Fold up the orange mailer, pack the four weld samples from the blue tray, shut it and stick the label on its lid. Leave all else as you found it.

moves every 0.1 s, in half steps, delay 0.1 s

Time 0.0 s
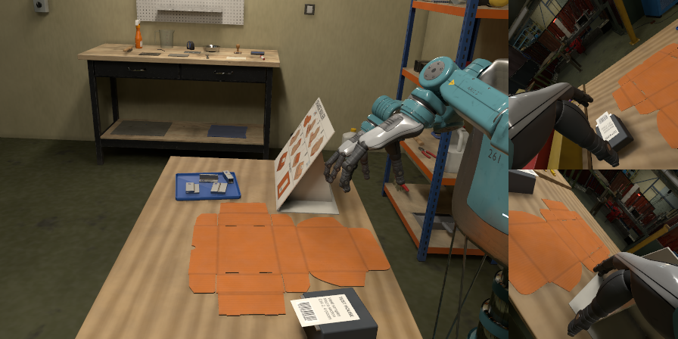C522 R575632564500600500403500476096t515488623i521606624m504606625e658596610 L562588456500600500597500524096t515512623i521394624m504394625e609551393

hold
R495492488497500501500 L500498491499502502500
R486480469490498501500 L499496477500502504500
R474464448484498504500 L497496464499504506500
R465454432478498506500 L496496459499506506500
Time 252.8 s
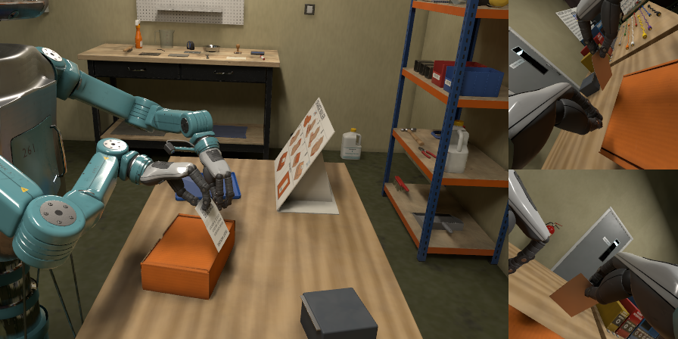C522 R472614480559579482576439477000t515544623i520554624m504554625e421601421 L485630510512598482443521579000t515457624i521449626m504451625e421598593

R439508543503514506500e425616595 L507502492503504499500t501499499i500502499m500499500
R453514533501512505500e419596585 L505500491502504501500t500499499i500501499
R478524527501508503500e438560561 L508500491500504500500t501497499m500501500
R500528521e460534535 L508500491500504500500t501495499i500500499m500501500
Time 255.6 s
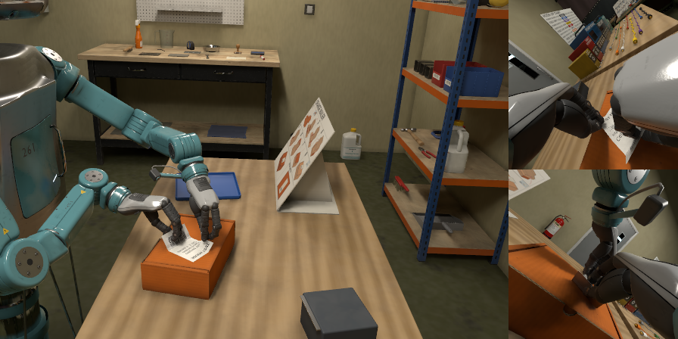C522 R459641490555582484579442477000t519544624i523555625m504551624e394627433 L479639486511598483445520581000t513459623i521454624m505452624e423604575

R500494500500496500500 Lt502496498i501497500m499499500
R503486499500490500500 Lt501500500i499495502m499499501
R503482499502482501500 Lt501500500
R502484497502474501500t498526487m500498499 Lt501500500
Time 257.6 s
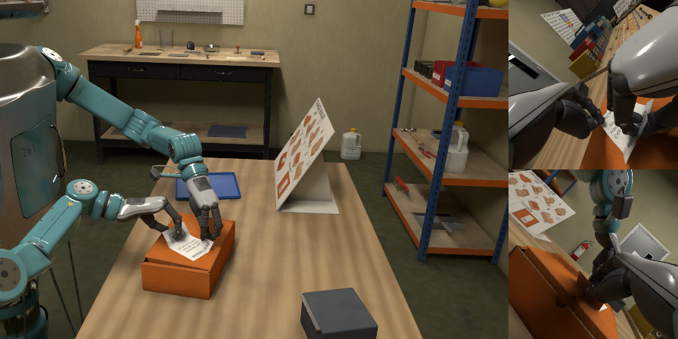C522 R459640489557582505581442507000t519544624i521556625m505549623e395622413 L479639488511598483445520581000t513452619i523456623m502450625e423604577

R501506505500530500500 L489494560t504484493m502507496
R502506504500532500500e501518558 L481498563t504483493i498510495m502508496
R505504503500532500500 L478508552t505482492i499512494m503509495
R505504503499534502500 L479516537t506481491i500513494
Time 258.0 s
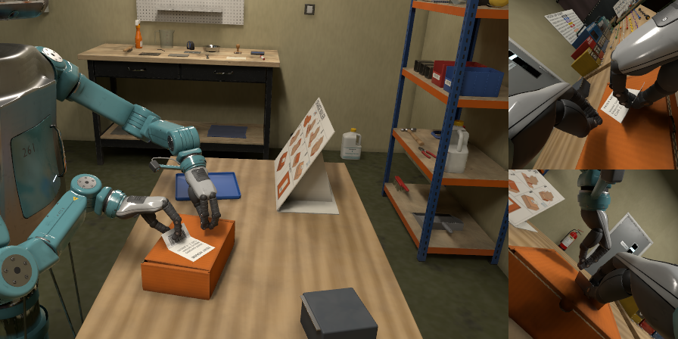C522 R459641490557582492581442489000t517544624i519555625m505550623e395626425 L475639500512598483445521581000t510452620i518456623m503448626e419603589

R503504502499532502500 L485522519m502511494
R504502500500530500500t496524488m500493497 L491524508t507480490
R505502499500526500500 L496520502t506481490i500512493
R505502499500522500500 L500516500t504487494i501508496m501508496
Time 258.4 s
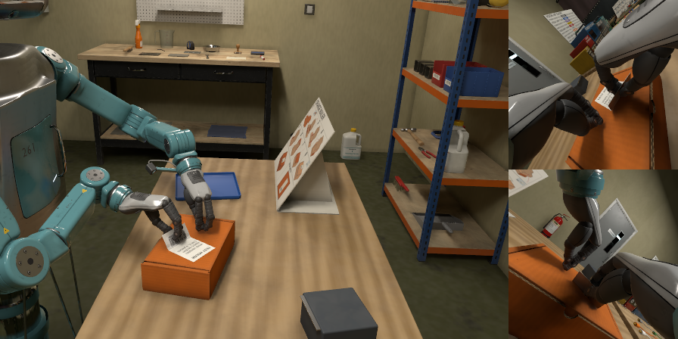C522 R459641490554582481577443472000t516544624i519554624m504552624e394628436 L473643503512598483445521581000t512451620i520456623m503448626e416605591

L502512501t503495497i502502499m500505498
Rt496523488i500480490m501491495 L500510500t501503500i502496502m500502499
Lt499507501i500493503m500501500
L502508501
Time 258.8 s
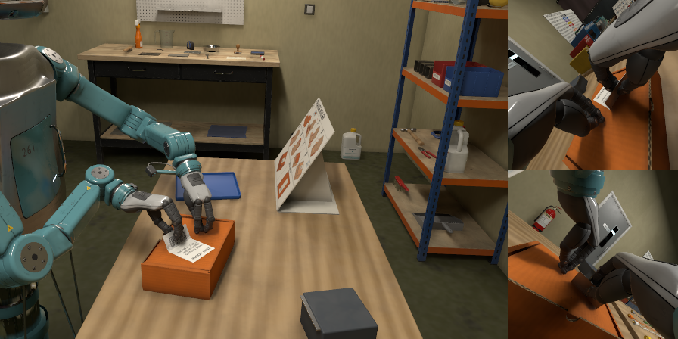C522 R460641489553582478576443468000t516544624i521554624m505552625e394628439 L473644502512598483445521581000t513452620i523454624m503449625e416605591

Rt496524488i498482491 Lm500500501
hold
hold
R502500501i497483492m500491494 Lt499504501
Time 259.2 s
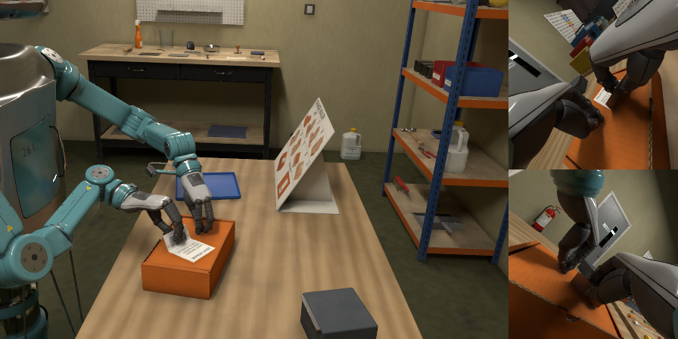C522 R460641489553582478575443468000t516543624i522554624m505551625e394628439 L473644502512598482446521581000t513454620i523452625m503449625e416605591

hold
R503500502i496485493
Rt495526487i493489495m500493496
hold
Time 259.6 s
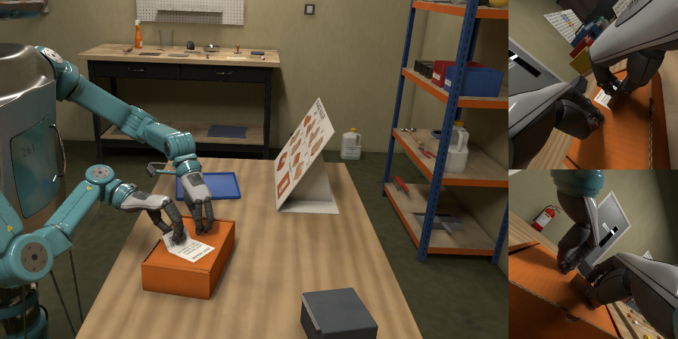C522 R460641490553582478575443468000t515542624i524553624m505551623e394628439 L473643502512598482446521581000t513455620i524450625m503450625e416605591

Rt497526487i496485493
Ri497484492m500492496
Lm499499501
R505498499t498526487i493487494
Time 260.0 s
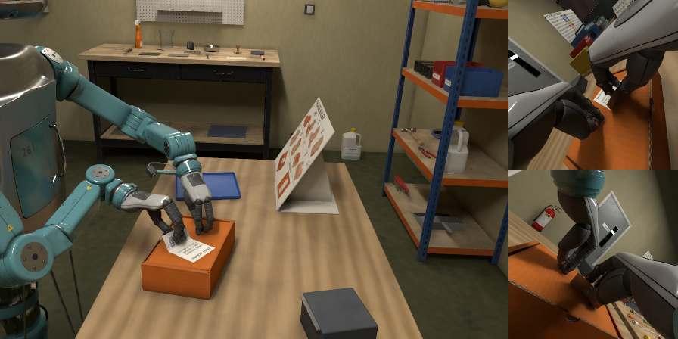C522 R460641489553582478575443468000t515542624i528550623m504552624e394628439 L473643502512598482446521581000t513455620i524450625m503450625e416605591

R509496496i493492496m501490494
R510492494t501526487i494491495 Li500501500
R510490494t503525488i498486492m502488493
R507492495 Li499501500
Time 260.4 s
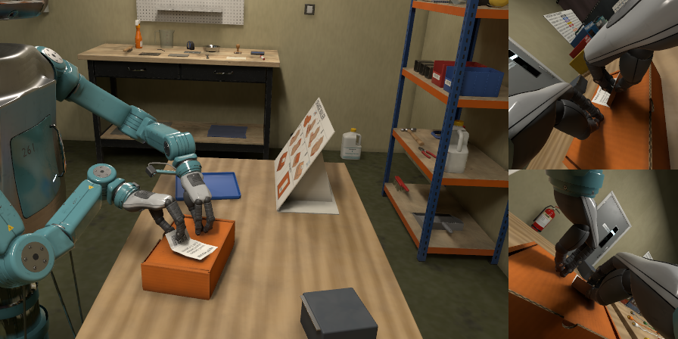C522 R462639488553582478575443468000t512543623i522552623m505553625e395627438 L473643502512598482446521581000t513455620i524450626m503450625e416605591

R507492495e512494495
R507492495t502526488i495490496
R510490494t503526488i494492497m497486493
R508492493 Li500501500
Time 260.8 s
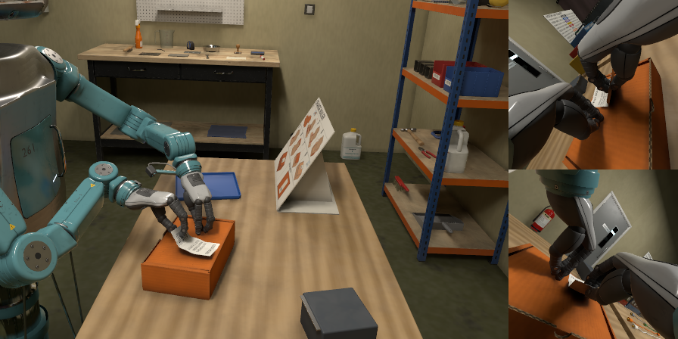C522 R463638487553582478576443468000t512543624i523550623m509554625e397626437 L473643502512598482446521581000t513456620i523450625m503450625e416605591

R507492495t506525488i497488494m496486492
hold
R503498499
Rt509526488i499487493
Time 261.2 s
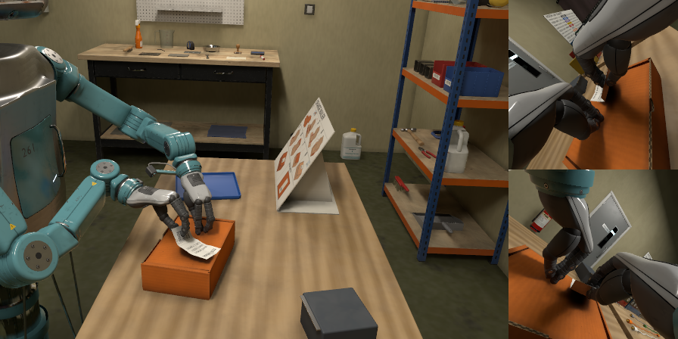C522 R464636487553582478576443468000t510543623i521551624m504554624e398626437 L473643502512598482446521581000t512456620i523451625m503450625e416605591

hold
Li499501500
Rt509526488i497488494
hold
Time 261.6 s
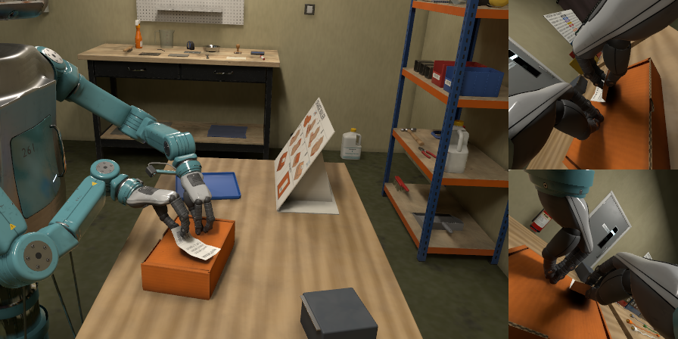C522 R464636486553582478575443468000t512543624i524550623m504553624e398626437 L473643502512598482446521581000t512456620i523451625m503450625e416605591

L501506503
R496498502506494497500 L502498504
R490496506516486493500t509527488 L505488503
R487498506519482490500 L512476500
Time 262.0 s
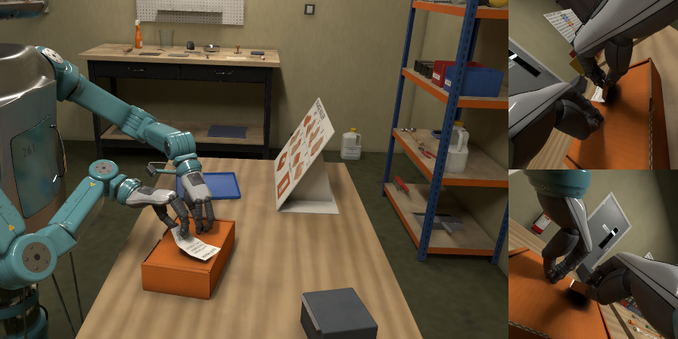C522 R463636487556582485576443469000t513543624i523551624m504553624e396627434 L474643503511598483445520581000t512457621i523451625m502449626e416605591

R488502505519482490500t510527487 L517470494t500501501m501500500
R488508505518484492500 L526478487
R491512504518486492500 L530486480
R494514503514488492500 L527494476m500501499
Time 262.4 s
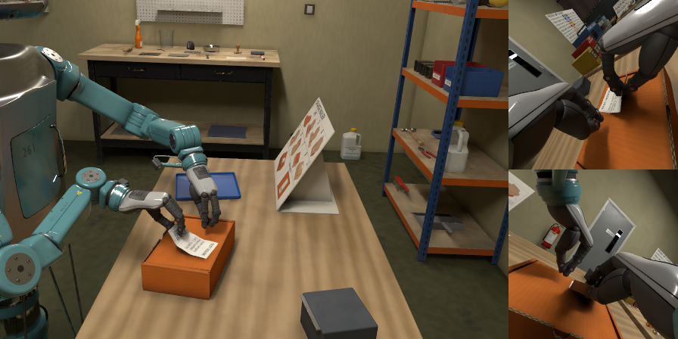C522 R461637489562579502575442470000t513543624i523551624m504553624e392627426 L478638500511598483445520581000t512457621i522451625m503448626e420602588

R494512503510490494500 L522498478
R496510502 L512500486t501500500
R499508502503498499500t511527487 Li499502499
hold
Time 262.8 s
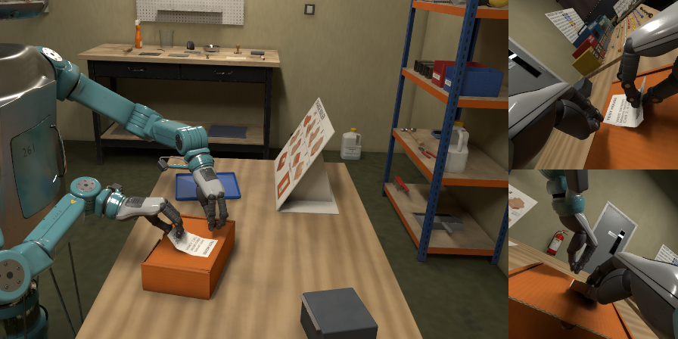C522 R460639490563577509575441470000t514543624i523551624m504553624e390628423 L481638497511598483445520581000t512457621i522451625m503449626e422602584

hold
Lm501502500
Ri496486493
Lm501502499
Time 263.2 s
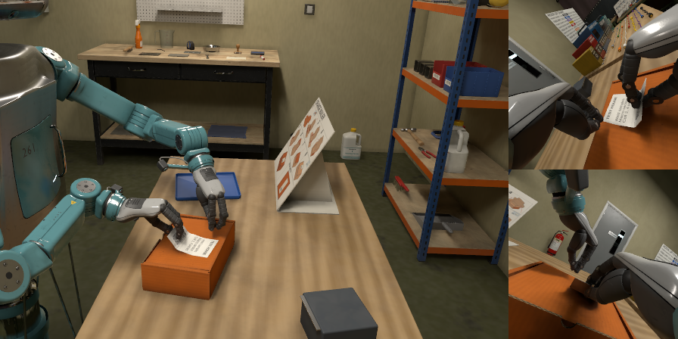C522 R460639490564577509575441470000t514543624i522552624m504552624e390628423 L481638497511598483445521581000t512457621i522452625m504449626e422602584

hold
hold
Rt503526487i503485493m501494497 Li500501500
Rt498523489i503483492m500498499
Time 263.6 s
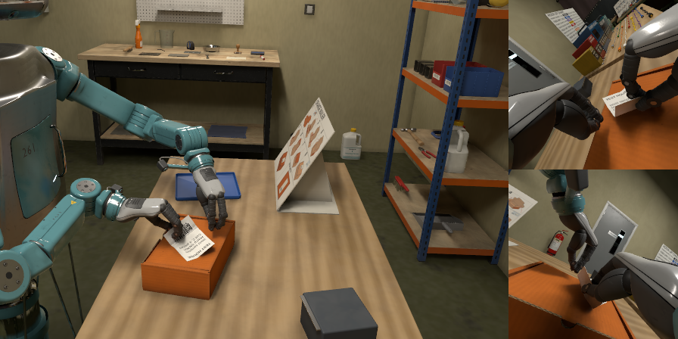C522 R460639490564577509575441470000t527551621i517552624m505542618e390628423 L481638497511598483445521581000t512457621i522451625m504449626e422602584

R497500501t493520489i503485493m500503502
hold
hold
hold
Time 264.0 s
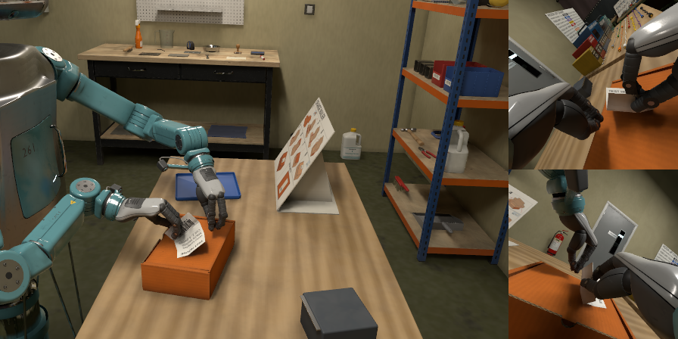C522 R460639490564577509575441470000t533552620i524552624m505545620e390628423 L481638497511598483445520581000t512457621i522451625m504449626e422602584

R500496500 L503498506498500499500
R501492498499498502500 L504494514
R501492498498492503500 L505490524497500498500
R501496498494486506500e515486474 L507488527
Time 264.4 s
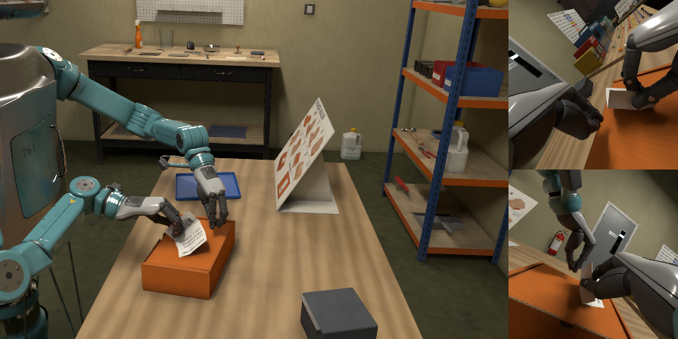C522 R460638490562578510577442473000t533552620i524552624m505545620e390627422 L482636500512598482445522581000t512457621i522451625m504449626e421601586

R502500497491480508500 L507488527497500498500
R503504495490474510500 L507486527495498497500
R503504495490472513500 L507488529
R503502495490472513500 L507488529498500496500m500502499
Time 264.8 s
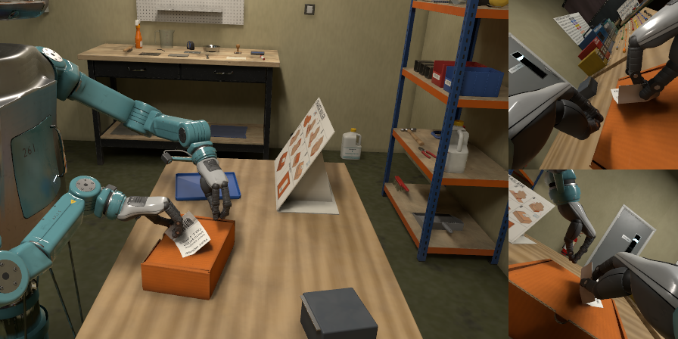C522 R460639489554583515584447490000t533552620i524552624m505545620e394623414 L484634506514597479445525580000t512457621i522451625m504449626e420600591

R503502495489474512500 L507488525
R503502495490474510500 L504492518497500498500
R505502496491472511500 L503496511
R505502496490472513500
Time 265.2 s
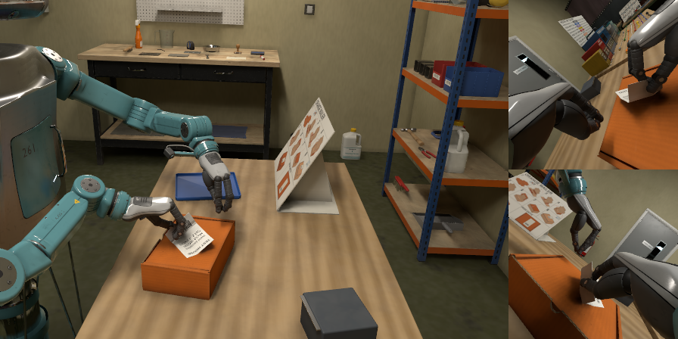C522 R460640488544588518588454512000t533552620i524552624m505545620e397617406 L485632510516596477446528579000t512457621i522451625m504449626e418600595

R507500495490472513500e528458467 L500500500
R507500495490472513500e528456470
R506502494489474512500e524458474
R505502496489474512500
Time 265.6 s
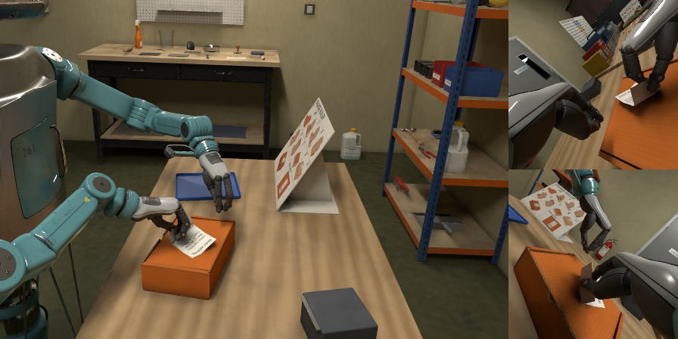C522 R461640487532593518587464533000t533552620i524552624m505545620e402608400 L485632510516596477446528579000t512457621i522451625m504449626e418600595

R506500497490472513500
R509500496490472513500
R509500496491474511500
R509500496490474510500
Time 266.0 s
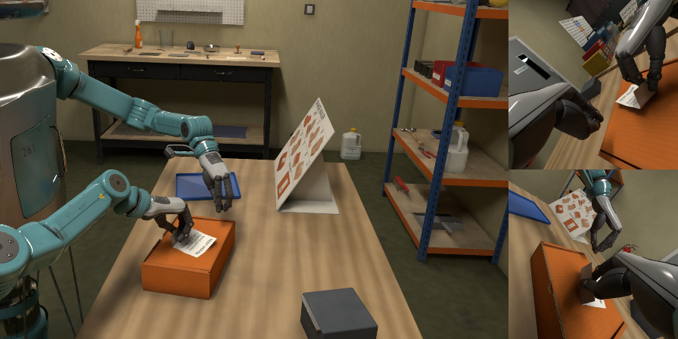C522 R462640487520597516582474552000t533552620i524552624m505545620e407600397 L485632510516596477446528579000t512457621i522451625m504449626e418600594

R509498496489472512500
R508498498490472513500
R508498498490474513500
R510498499490474513500
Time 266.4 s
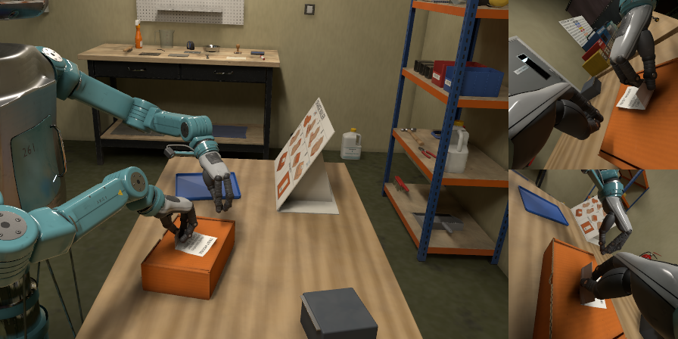C522 R464640486509599512571485569000t533552620i524552624m505545620e413591397 L485632510516596477446528579000t512457621i522451625m504449626e418600594

R510498499491476511500
R507502499493482508500
R503504499495490504500
R500508500 Lt501499501
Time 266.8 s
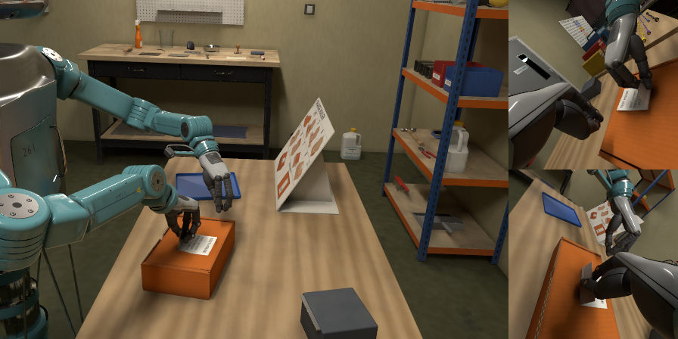C522 R465640485502600507562493578000t533552620i524552624m505545620e417586398 L485632510516596477446528579000t512457621i522451625m504449626e418600594

hold
hold
hold
hold
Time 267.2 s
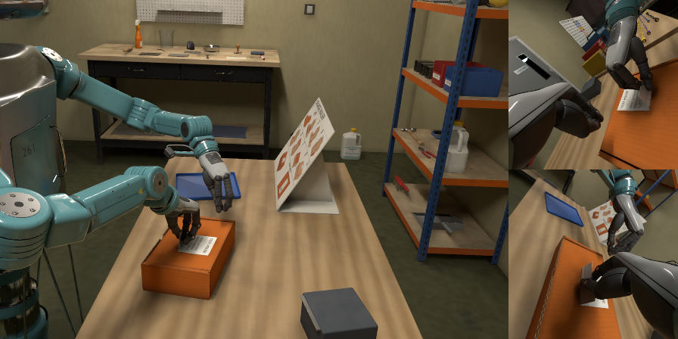C522 R465641485502600507562493578000t533552620i524552624m505545620e417587399 L485632510516596477446528579000t512457622i522451625m504449626e418600594

R499500497 L498506492494514499500
L496510484489528496500
R499502497 L496510479486532497500
R499502497 L496510479486532497500
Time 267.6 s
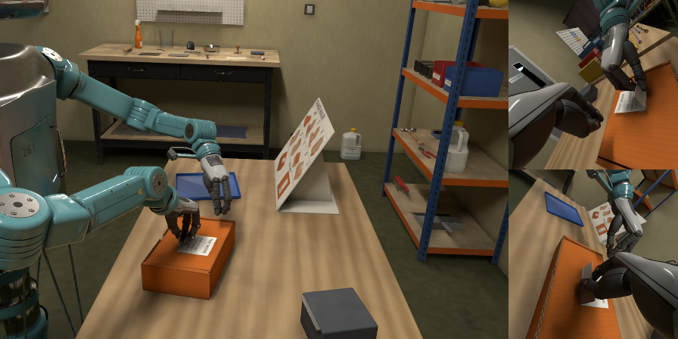C522 R465641485502600507562493578000t533552620i524552624m505545620e417587398 L484633507513594469459534585000t512457622i522451625m504449626e419600593

R500502496 L495510481486532497500
R500502496 L496510479485532494500
L496510479485534494500
L496510479486532497500
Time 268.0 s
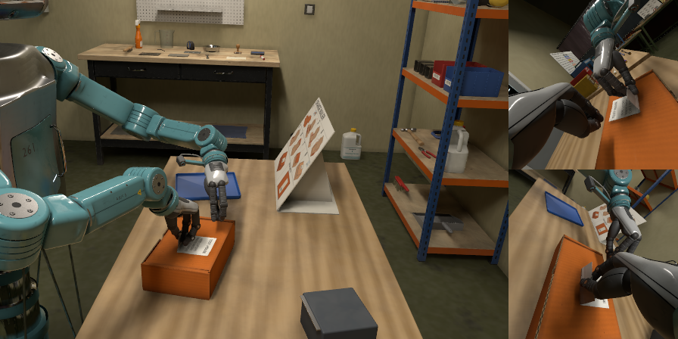C522 R465641484502600507562493578000t533552620i524552624m505545620e416587398 L483635502507590456481544588000t512457622i522451625m504449626e420604586

L495510476486530497500
L494512474489526496500
L492514470493520496500t501500499
R500502500 L489516466495512497500
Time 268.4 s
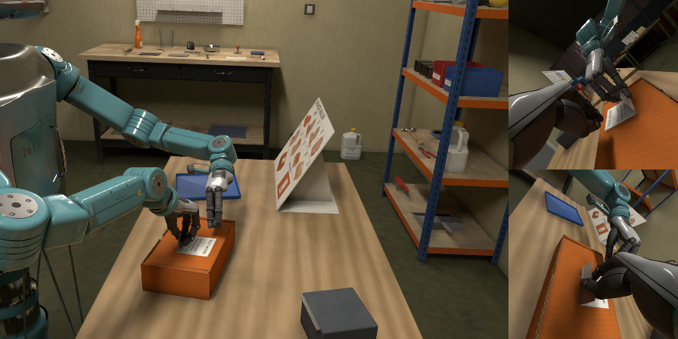C522 R465641484502600507562493578000t533552620i524552624m505545620e416587398 L481638496500585448499552585000t512457622i522451625m504449626e422605576

L489518466
L488522468500502500500
L492524477
L495522488
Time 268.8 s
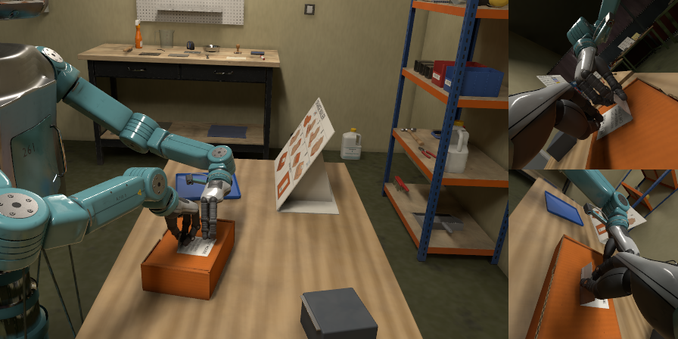C522 R465641484502600507562493578000t533552620i524552624m505545620e416587398 L479642490499585447502553585000t512457621i522451625m504449626e422606570

L498516496
L500512500
L500512500t501491497i499508497m501505497
Lt502487496i498512495m501509496
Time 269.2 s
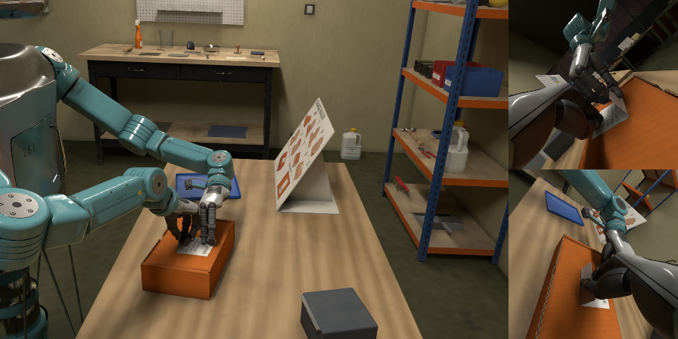C522 R465642484502600507562494578000t533552620i524552624m505545620e416587398 L478644489499585447502553585000t513455620i523451625m504449626e422607569

Lt502492498i498509496m501508497
Lt502497501i498503499m500506499
Lt502499501i498500500m500505499
hold
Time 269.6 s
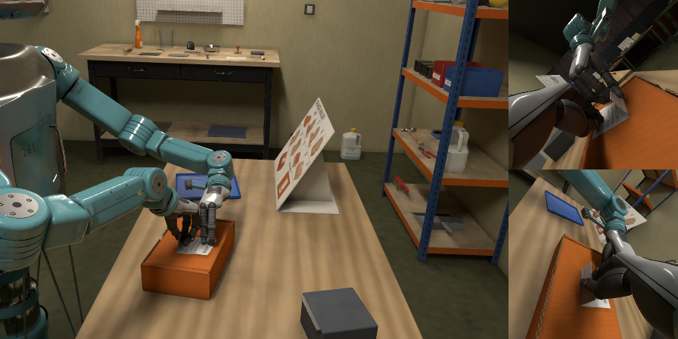C522 R465642484502600507562494578000t533552620i524552624m505545620e416587398 L478643489499584446502554584000t512454622i522452625m504450627e422607569

Li498504499
Lt503499500
Lt503498500m501505497
R498498499t491515493i496489495m500502502
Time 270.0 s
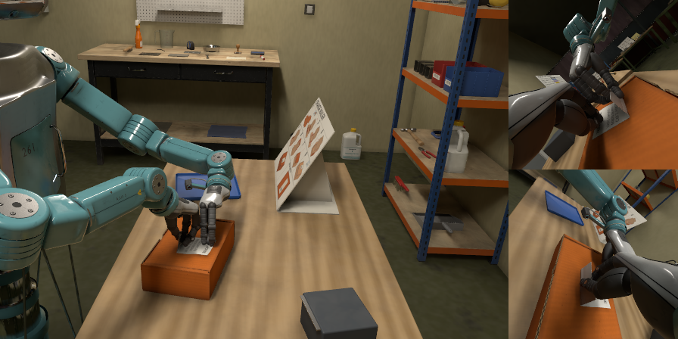C522 R465642484502600507562494578000t533552620i524552624m505545620e416587398 L478643489499584446502554584000t512454622i521451625m504449627e422607569

R498494499t489498500i497500499m499513504
R496492500t487480504i499515501m499520504e501490494
R494492499t486469504i500516501m500522502
R494494499t487466504i500518501m500516501
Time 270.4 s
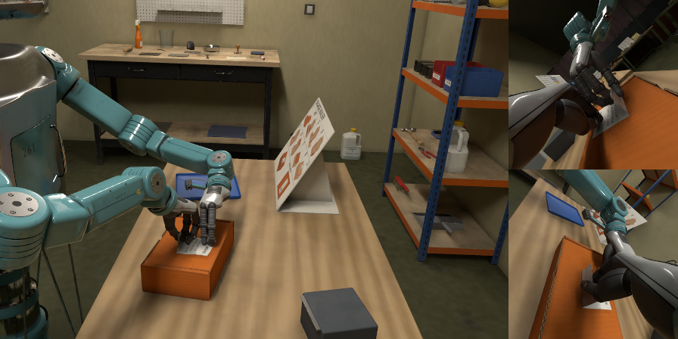C522 R464641485502600507562493578006t525542622i522563625m504562624e417586398 L478643489499584446502554584000t512453622i521451625m504448627e422607569

R492498498t486468501i499515500m500515501
R489502496t486473500i499508501m500513501
R486502497t488478499i500502501
R484502496t491483499m500500501
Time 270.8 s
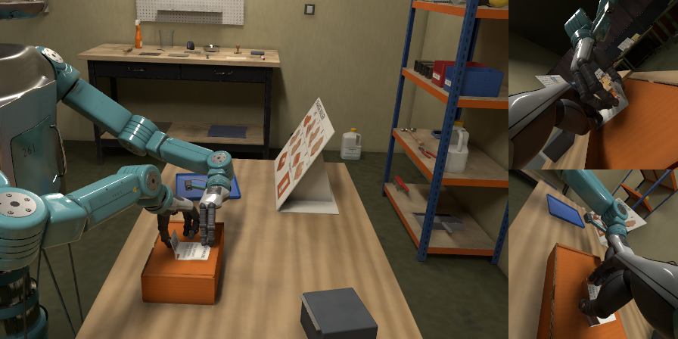C522 R461641485502600507562493578048t512514623i521576626m504579625e416586397 L478643489499584446502554584000t512452622i521450625m504447627e422607569

R481500496t495490499m500496500
R478500499t501500501m500495500
R477502503t506511502
R477502503t507513502
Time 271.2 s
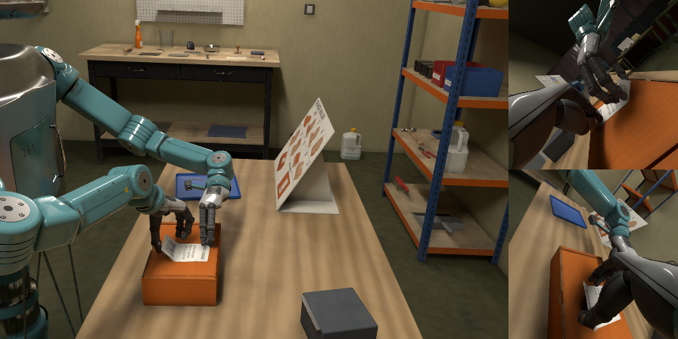C522 R457641485502600507562493578051t510509624i521574626m504575625e414587395 L478643489499584446502554584000t512452622i521450625m504448627e422607569

R479500500
R481494496t503505500
R484484491
R487470483
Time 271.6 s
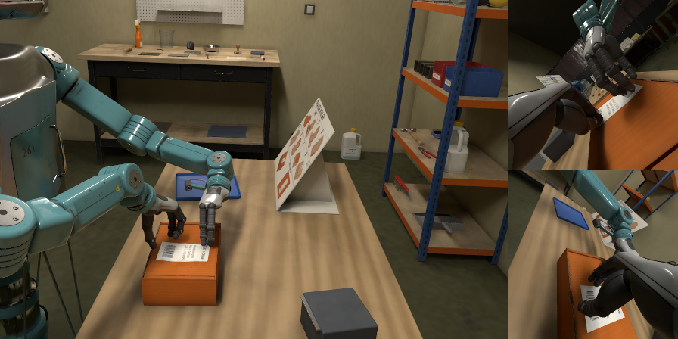C522 R452639484502600507562493578041t515519625i521574626m504574625e412587393 L478643489499584446502554584000t512452622i521450625m504448627e422607569

R490458469
R496460459500502500500
R500476452501510498500
R507484439503520495500
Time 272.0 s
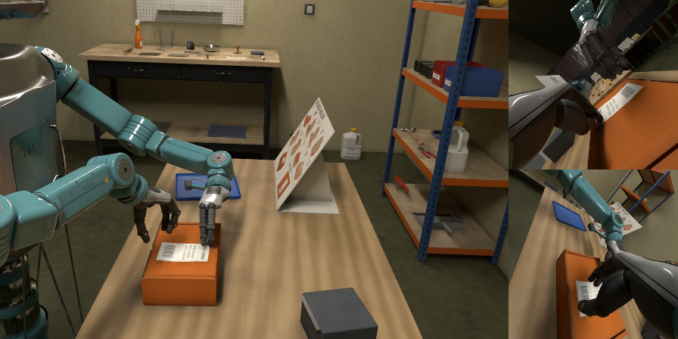C522 R451632476503600507564492576040t515519624i521574626m504574625e407582386 L478643489499584446502554584000t512452622i521450625m504448627e422607569

R510484425504526493500
R510482414504530493500
R510482409504532493500
R512482410504532493500
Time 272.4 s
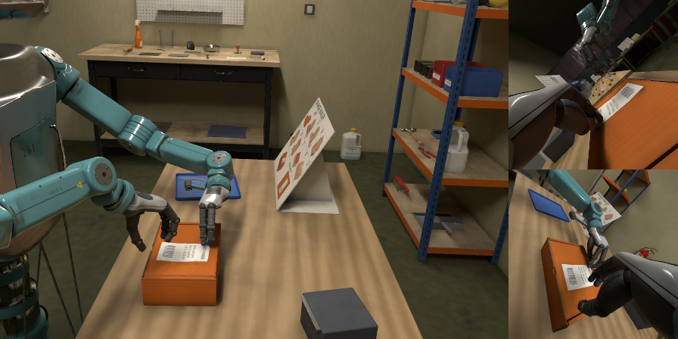C522 R453628459510599509578486561040t515519624i521574626m504574625e394578376 L478643489499584446502554584000t512452622i521450625m504448627e422607569

R512482410505530491500
R511484419502528492500
R509488432501524494500
R507492456502516497500
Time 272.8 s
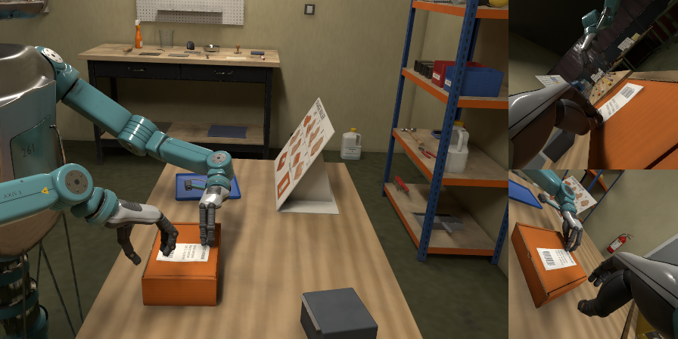C522 R455624442518598509588480543040t515519624i521574626m504574625e381572370 L478643489499584446502554584000t512452622i521450625m504448627e422607569

R504496481
R502500497
hold
hold
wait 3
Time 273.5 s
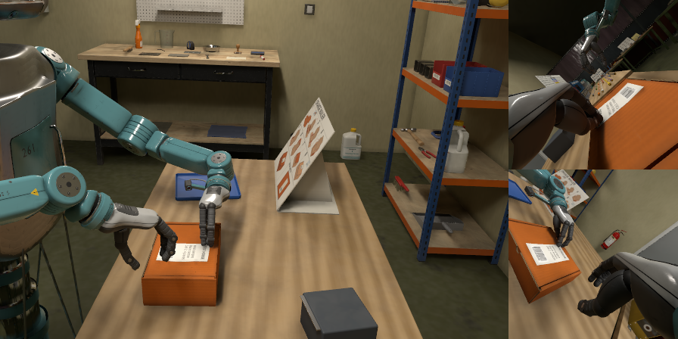C522 R456624439519598509589479541040t515519624i521574626m504574625e379571369 L478643489499584446502554584000t512452622i521450625m504448627e422607569

hold
L500498504e503494511
L501488503504496500500
R502500501 L499484495510488503500i499504498m500504497
L496484484514478503500
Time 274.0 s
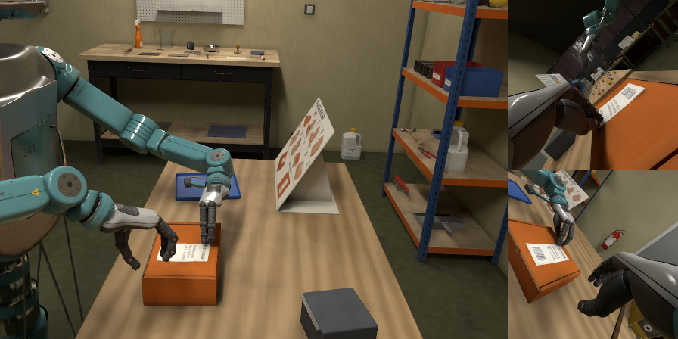C522 R456624439519598509589480541040t515519624i521574626m504574625e379571369 L478642489500586450498550586000t512454622i521451625m504449627e422606572

L494486478519474504500t504496499i499505498m500504497
L493488480519472504500t504495499i499506498
L495492481519472504500t504494498i499507497m501505497
L494498478518472505500t504493498m501506497
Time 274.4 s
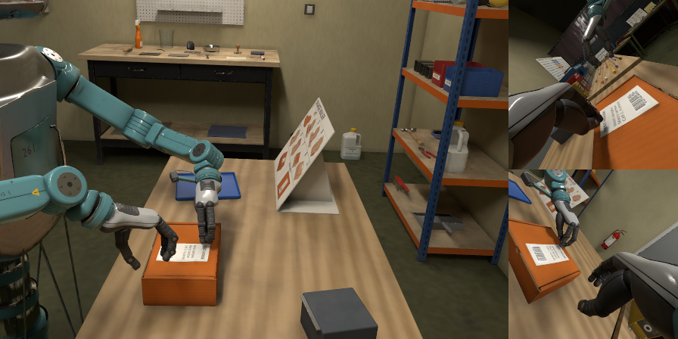C522 R456624439519598509589480541040t515519624i521574626m504574625e379571369 L477640485507593463479538590000t512453622i521451625m503448626e423603577

L494502478518472505500t504497499i499505498m501505498
L494504478516472504500t503503501i500501500m500503499
L496508482514478503500i501501500m500503499
L498514487511484501500t503503500i501501499m500502498
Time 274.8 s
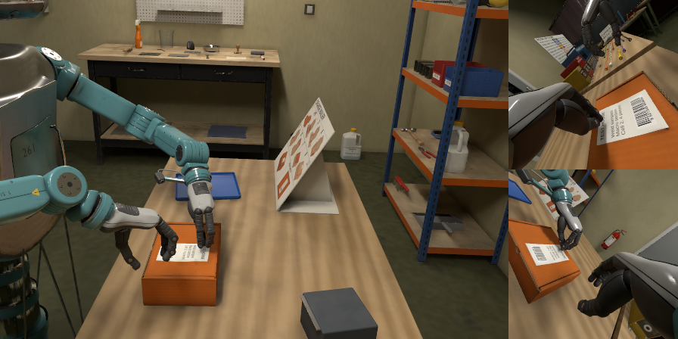C522 R456624439519598509589480541040t515519624i521574626m504574625e379571369 L476641481510597476461526588000t512455623i522450626m503448627e425600575

L499518495t502502500i500501500
L500518500e501500498
Lm500502499
Lt502497499i500504498m500503499
